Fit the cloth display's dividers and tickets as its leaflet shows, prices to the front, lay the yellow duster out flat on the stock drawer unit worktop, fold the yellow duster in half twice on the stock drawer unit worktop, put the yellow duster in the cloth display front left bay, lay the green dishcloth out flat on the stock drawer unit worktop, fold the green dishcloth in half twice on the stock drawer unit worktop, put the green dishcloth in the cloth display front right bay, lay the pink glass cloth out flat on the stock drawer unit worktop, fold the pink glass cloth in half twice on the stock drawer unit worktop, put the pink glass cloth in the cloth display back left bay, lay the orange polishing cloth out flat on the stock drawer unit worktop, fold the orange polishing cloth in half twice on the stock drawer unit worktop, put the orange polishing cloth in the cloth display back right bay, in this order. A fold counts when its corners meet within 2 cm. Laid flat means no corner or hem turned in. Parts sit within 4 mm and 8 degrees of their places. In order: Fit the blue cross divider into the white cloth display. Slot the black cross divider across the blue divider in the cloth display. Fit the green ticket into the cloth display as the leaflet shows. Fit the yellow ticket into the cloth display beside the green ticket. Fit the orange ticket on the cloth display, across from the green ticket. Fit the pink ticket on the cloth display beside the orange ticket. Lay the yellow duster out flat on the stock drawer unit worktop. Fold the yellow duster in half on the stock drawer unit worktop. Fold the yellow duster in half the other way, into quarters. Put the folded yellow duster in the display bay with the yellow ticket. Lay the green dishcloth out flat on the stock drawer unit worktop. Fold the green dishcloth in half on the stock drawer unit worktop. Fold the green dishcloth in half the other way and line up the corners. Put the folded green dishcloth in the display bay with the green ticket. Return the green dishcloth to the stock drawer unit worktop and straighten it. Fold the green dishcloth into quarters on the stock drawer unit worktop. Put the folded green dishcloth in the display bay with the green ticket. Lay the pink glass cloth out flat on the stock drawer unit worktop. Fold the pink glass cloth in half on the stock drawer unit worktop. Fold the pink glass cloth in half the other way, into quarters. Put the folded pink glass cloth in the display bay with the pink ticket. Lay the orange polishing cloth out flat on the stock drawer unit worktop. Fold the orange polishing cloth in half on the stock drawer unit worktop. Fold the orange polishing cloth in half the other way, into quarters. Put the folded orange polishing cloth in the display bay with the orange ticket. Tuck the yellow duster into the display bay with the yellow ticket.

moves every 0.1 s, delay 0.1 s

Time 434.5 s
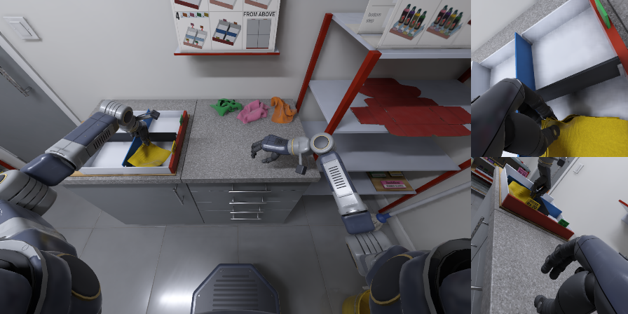C552 R524637355464592516416460537030t515525624i524569625m506569626r490540566l478539560e585622269 L403642379497599486532488406000t516457622i518442625m502449623r490457556l478458551e391582285 E500552

L499508505507498508500e502503501
L500509504507499506500e502503501
L500509503506499505500
L500508500504499503500
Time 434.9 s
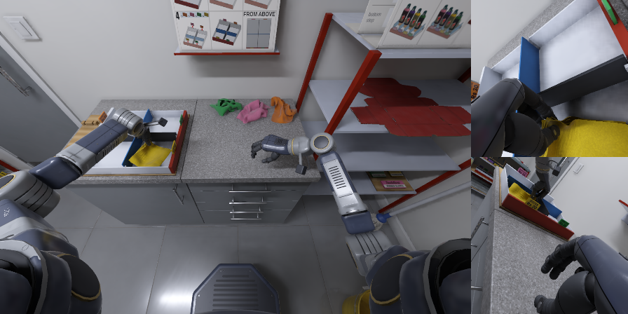C552 R524636355464592516416460537030t515525624i524569625m506569626r490540566l478539560e585622269 L402646382487599496534501406000t516457622i518442625m502449623r490457556l478458551e392584284 E500552

L501506499503500501500
hold
hold
Lt504470483
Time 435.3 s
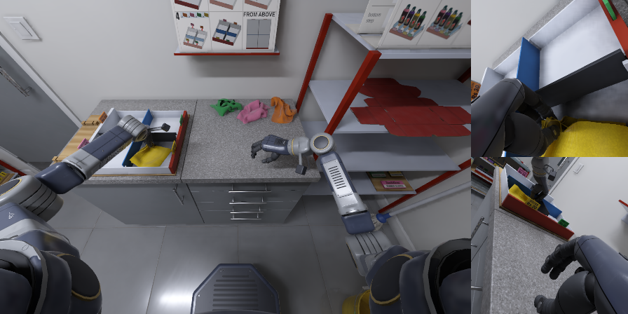C552 R524637355464592516416460537030t515525624i524569625m506569626r490540566l478539560e585622269 L402648382485599499535505406000t516457622i518442625m502449623r490457556l478458551e392585284 E500552

hold
hold
hold
L500499499
L500499500
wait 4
L501502499
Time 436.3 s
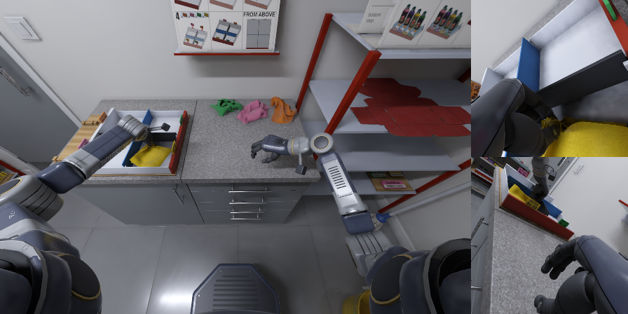C552 R524637355464592516416460537030t515525624i524569625m506569626r490540566l478539560e585622269 L401648382485599499535505406000t516457622i518442625m502449623r490457556l478458551e392585284 E500552

L501505499
L502505498t502478490i502516494m504507496r500501502l500501501
L502503496t500496498i504506498m504499500r500501503l500501503
L502501495t498513502i503494500m503488503r500502508l501503506
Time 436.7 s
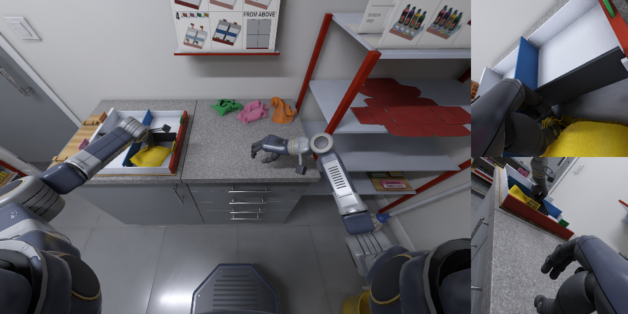C552 R524637355464592516416460537030t515525624i524569625m506569626r490540566l478539560e585622269 L402650382485599500535505406000t518458623i522442626m505447623r490458558l478459552e392586284 E500552

L502500495t497510502i502497500m501492502r500501505l501502507
L502496496t497516502i501491500m501486502
L501491497t499506501i501497500m501495500r500500502
L500486497t500505500i500495500m500495500l500500501
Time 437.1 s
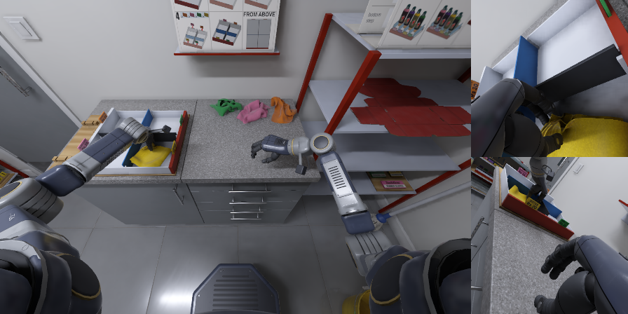C552 R524637355464592516416460537030t515525624i524569625m506569626r490540566l478539560e585622269 L402648381485599500535505406023t515472625i524435625m506434626r490459563l479461559e391586282 E500552

L500482498r500500502
L500479499t500502500i500497500m500498500r500500502e496488502
L500477499t500503500i500497500m500498500
L502476497501502499500i500498500r500501501
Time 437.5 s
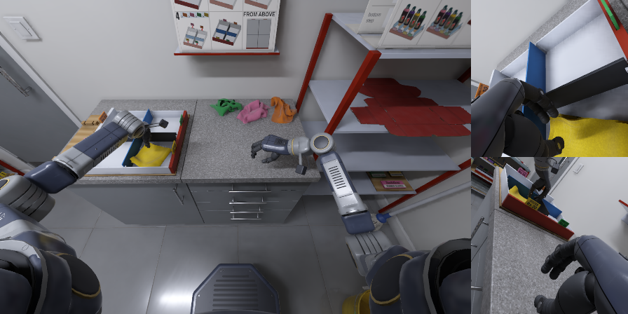C552 R524636355464592516416460537030t515525624i524569625m506569626r490540566l478539560e585622269 L402640380485599500535505406027t515474625i524432625m506432625r490459566l479461559e389581282 E500552

L503474496501504497500
L505475493501506496500
L507477491501506495500
L505486493501504497500
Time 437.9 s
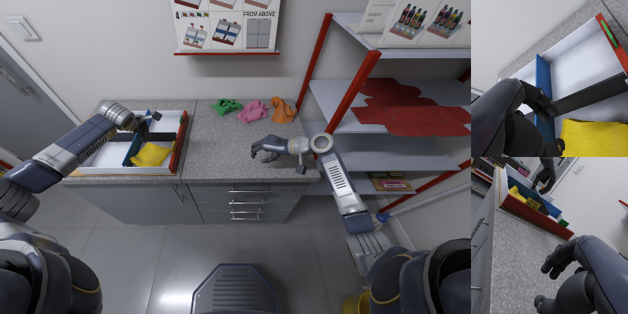C552 R524636355464592516416460537030t515525624i524569625m506569626r490540566l478539560e585622269 L404629378491600502528505404030t515476625i524431626m506431626r490460566l479461559e386579278 E500552

hold
hold
hold
hold
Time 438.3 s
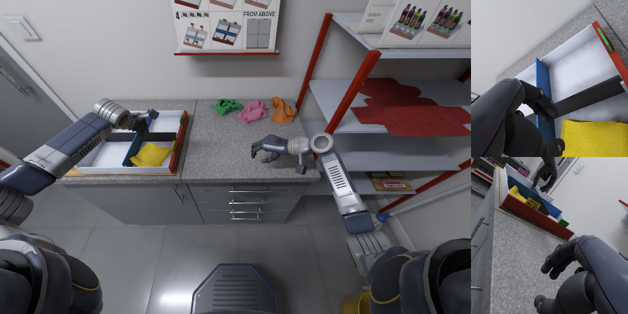C552 R524636355464592516416460537030t515525624i524569625m506569626r490540566l478539560e585622269 L405628378492600503526505404030t515476625i524431626m506431626r490460566l479461559e385579277 E500552

L502503496499502499500t500502500i500498500m500498500e499498499
L503507492499505498500t500503500i500497500m500497500
L504511489499507498500t500505500i500495500m500495500
L506514487498509497500t500503500i500497500m500497500
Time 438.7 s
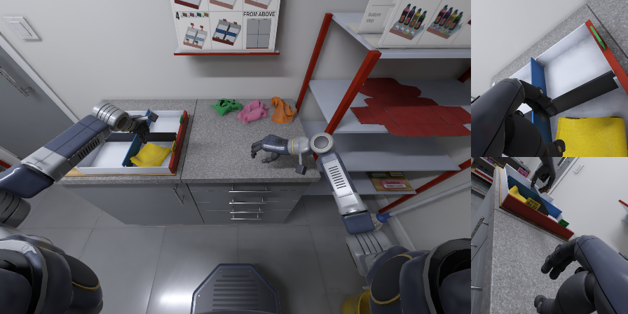C552 R524636355464592516416460537030t515525624i524569625m506569626r490540566l478539560e585622269 L405631376493600502522504402034t515478625i524428626m506429626r490460566l479461559e384579276 E500552

L507516486497509496500t500505500i500495500m500495500
L506516486497509496500t500503500i500498500m500497500
L506517488498508497500t500505500i500495500m500495500
L505518490499507498500i500497500
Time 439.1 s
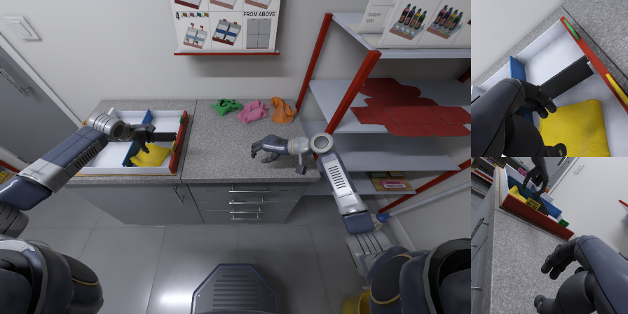C552 R524636355464592516416460537030t515525624i524569625m506569626r490540566l478539560e585622269 L409639370499600499507499400045t514483625i524423626m506423626r490460566l479461559e383584270 E500552

L503520493499505499500e501507496
L501520495500503500500
L501516496500502500500
L501510497
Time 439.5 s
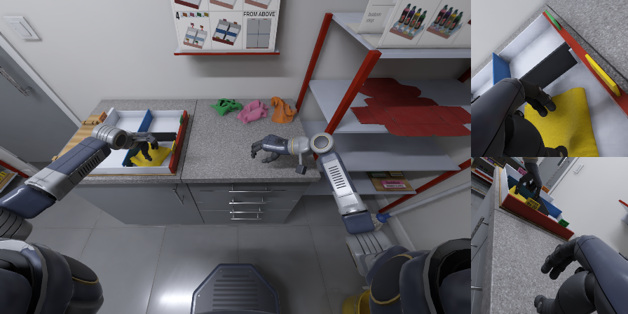C552 R524636355464592516416460537030t515525624i524569625m506569626r490540566l478539560e585622269 L409647368500600498501498400050t514485625i524421626m506421626r490460566l479461559e384587268 E500552

L501504498
L501501499
hold
hold
hold
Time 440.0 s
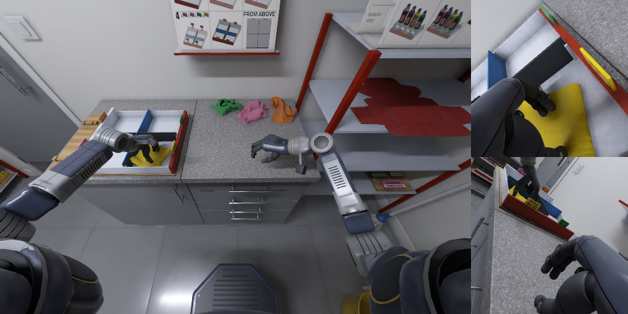C552 R524636355464592516416460537030t515525624i524569625m506569626r490540566l478539560e585622269 L410649368500600498501498400050t514485625i524421626m506421626r490460566l479461559e384588268 E500552

L500502499
L500505499
L501504499
L501502499
L502501500500498500500
